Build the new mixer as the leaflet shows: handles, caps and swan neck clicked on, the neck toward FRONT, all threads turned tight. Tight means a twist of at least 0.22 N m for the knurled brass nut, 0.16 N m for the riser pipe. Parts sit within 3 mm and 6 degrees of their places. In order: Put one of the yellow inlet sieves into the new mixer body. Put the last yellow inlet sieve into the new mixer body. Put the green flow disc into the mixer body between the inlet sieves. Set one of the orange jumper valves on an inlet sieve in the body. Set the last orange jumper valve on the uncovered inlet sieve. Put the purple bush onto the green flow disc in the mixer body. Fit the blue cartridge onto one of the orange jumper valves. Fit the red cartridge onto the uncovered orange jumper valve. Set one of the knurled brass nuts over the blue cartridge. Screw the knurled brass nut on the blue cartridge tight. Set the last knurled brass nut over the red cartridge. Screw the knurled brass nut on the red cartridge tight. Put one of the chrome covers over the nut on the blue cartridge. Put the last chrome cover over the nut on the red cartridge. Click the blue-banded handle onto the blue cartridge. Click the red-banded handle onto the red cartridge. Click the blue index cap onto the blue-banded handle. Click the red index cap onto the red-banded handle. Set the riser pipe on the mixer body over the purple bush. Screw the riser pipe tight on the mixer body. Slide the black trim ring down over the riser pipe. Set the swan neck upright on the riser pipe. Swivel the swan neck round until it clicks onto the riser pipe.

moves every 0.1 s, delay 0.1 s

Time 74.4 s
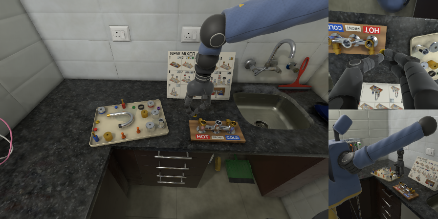C543 R541613374499600501400499502000t500490676i515511679m485506677e636485339 E494544

R563490491e551512457
R562490491e550515455
R560491491500500498500e545518456
R555492492e539519459
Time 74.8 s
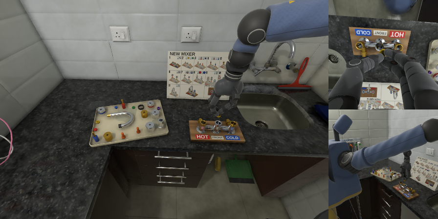C543 R568610370499600500400499503000t500490676i515511679m485506677e658491320 E494544

R544497494e530518468
R532502495
R518507498
R508510499
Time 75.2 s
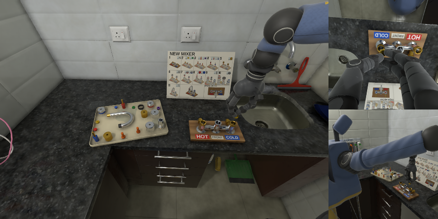C543 R582610369499600500400499503000t500490676i515511679m485506677e667497310 E494544

R502508499
R500504499
R499501499
hold
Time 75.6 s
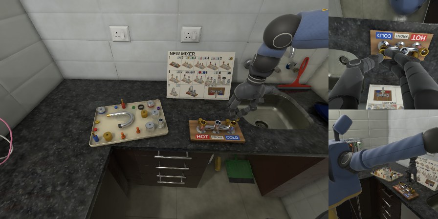C543 R584614369500600500400500503000t500490676i515511679m485506677e669500310 E494544

hold
hold
hold
hold
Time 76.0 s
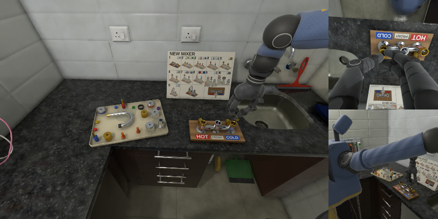C543 R583614369500600500400500503000t500490676i515511679m485506677e668500310 E494544

hold
hold
hold
hold
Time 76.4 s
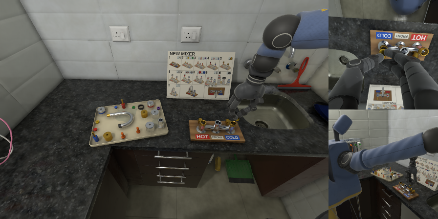C543 R583614369500600500400500503000t500490676i515511679m485506677e668500310 E494544

hold
R498503502
R497508504
R497513502
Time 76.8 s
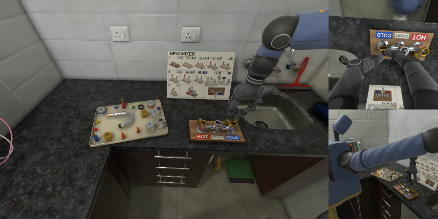C543 R583615370500600500400500503000t500490676i515511679m485506677e668500311 E494544

R499514500e500506504
R499512499
R499507499
R499505498
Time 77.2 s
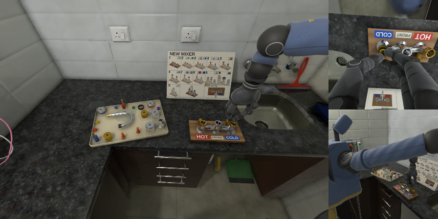C543 R583622370500600500400500503000t500490676i515511679m485506677e667502314 E494544

R499504498
R499502499
R499500499
R499499499
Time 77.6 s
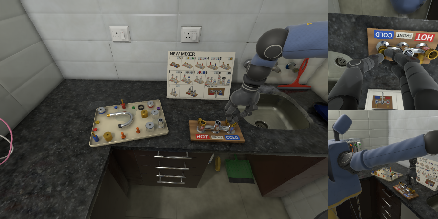C543 R583623370500600500400500503000t500490676i515511679m485506677e667502314 E494544

hold
hold
Rt500500499i500498499m500503501
Rt500494500i500503499m500508501
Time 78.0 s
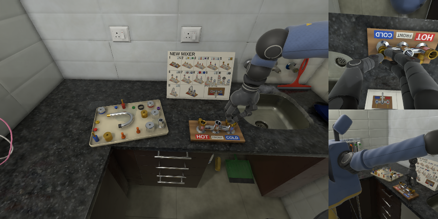C543 R583623370500600500400500503000t500490676i515511679m485506677e667503314 E494544

Rt500491500i500507499m500512501
Rt500491501i500508500m500510501
hold
hold
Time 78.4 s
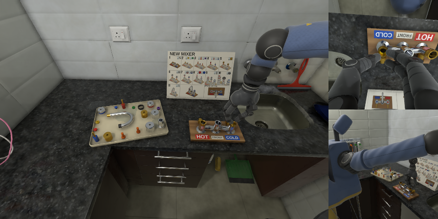C543 R583623370500600500400500503014t500481677i515518678m485517678e667503314 E494544

hold
R499497499
R498493499
R495488499
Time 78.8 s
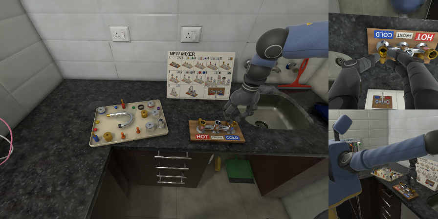C543 R583623370500600500400500503016t500480677i515519678m485518678e667503314 E494544

R485487500500497500500
R472489501500494500500e482486517
R457495503500491500500e471481529
R445499504500489500500t500501500m500499500e462482539
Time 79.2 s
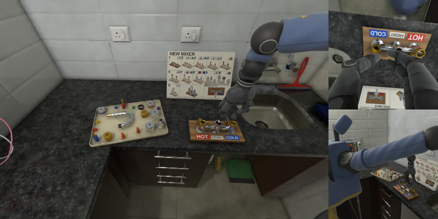C543 R571618371500600500400500495016t500480677i515519678m485518678e659495322 E494544

R437501504500487500500t500504499i500497499m500497499e455484544
R433501504500486501500t500501500i500499500m500499500e450486544
R432501504500486501500i500499500e448489542
R432500505500486501500e446492540
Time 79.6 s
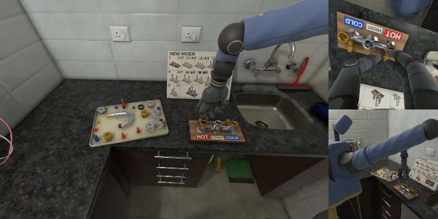C543 R544619373501600500403501475013t500482676i515518678m485517678e635487341 E494544

R432500505500486501500e445494537
R431500505500485501500e445495534
R432501504500485501500e443498531
R432501504500486501500e442500528
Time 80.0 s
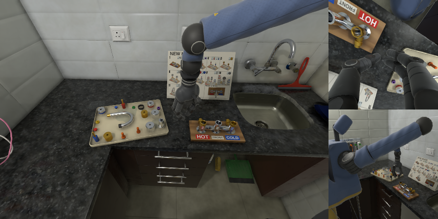C543 R516620375502600499411501455013t500481677i515518678m485517678e608484356 E494544

R432501505501486501500e442500524
R432501505501486502500e441502521
R432501505500486501500e441503518
R433500505500486501500e440504515
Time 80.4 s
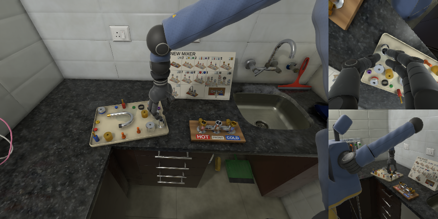C543 R490621377501600500421501439013t500481677i515518678m485517678e587483363 E494544

R433501505501486501500e440505512
R433500505501486501500e440505508
R432501504500485501500e439506505
R433501504501486501500e440506502
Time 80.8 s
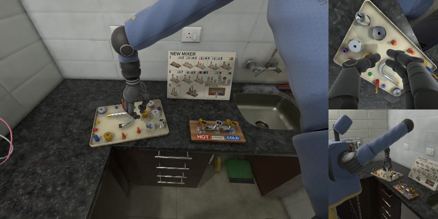C543 R458622379501600499438500422013t500481677i515518678m485517678e553484368 E494544

R433501505501486501500e439507500
R433501505501486501500e439509497
R432501505501486501500e439510493
R433501505501486501500e438511490
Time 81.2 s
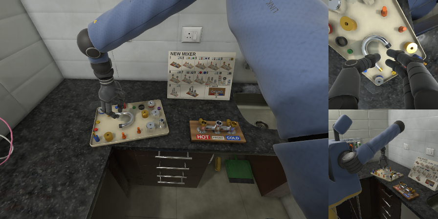C543 R429623381501600499456500410013t500481677i515518678m485517678e525487365 E494544

R437501504501486501500e441511488
R443504504501488501500e448513488
R456512503501491501500e458517491
R472519502501494501500
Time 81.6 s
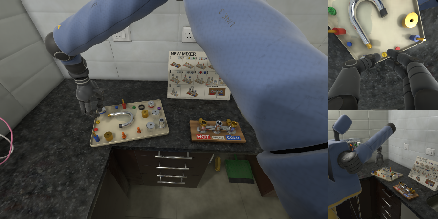C543 R405626383501600499473500404013t500481677i515518678m485517678e502492359 E494544

R487519502501497501500
R496516501
R501510500
R501504499
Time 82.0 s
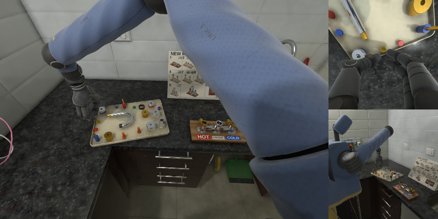C543 R401634383500600500475500403013t500481677i515518678m485517678e498498359 E494544

R501501499
hold
hold
hold
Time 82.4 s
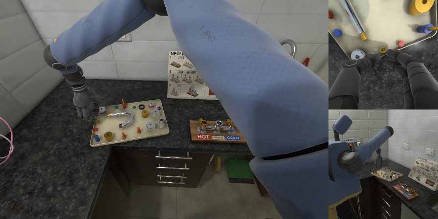C543 R401634383500600500475500403013t500481677i515518678m485517678e498498360 E494544

hold
hold
R502499498
hold
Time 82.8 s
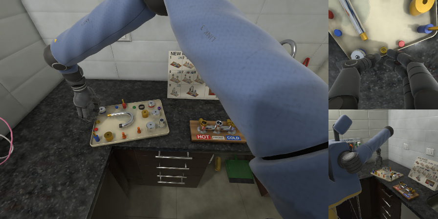C543 R401634383500600500475500403013t500481677i515518678m485517678e498498360 E494544

hold
hold
hold
hold
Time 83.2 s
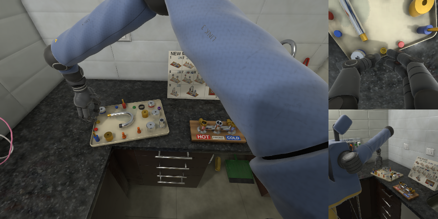C543 R402634383500600500475500403013t500481677i515518678m485517678e498498360 E494544

hold
R500505498e500512505
R500511498e502523510
R500514498
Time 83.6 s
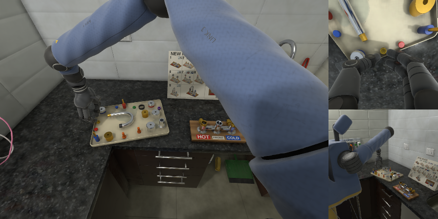C543 R402637383500600500475500403013t500481677i515518678m485517678e499502362 E494544

R499512499
R499506498
R500501498
hold
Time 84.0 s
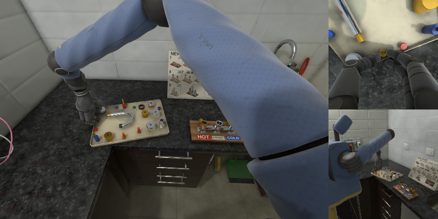C543 R401640382500600500475500403013t500481677i515518678m485517678e499505363 E494544

Rt500504500i500496500m500496500
Rt500505500i500495500m500495500
Rt500505500m500495500
Rt500505500i500495500m500495500
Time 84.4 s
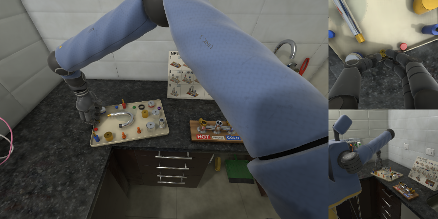C543 R401640383500600500475500403005t500486677i515514678m485513678e499505363 E494544

Rt500505500i500495500m500495500
Rt500505500i500495500m500494500
Rt500501500i500499500m500498500
Rt500502498i500497498m500497498
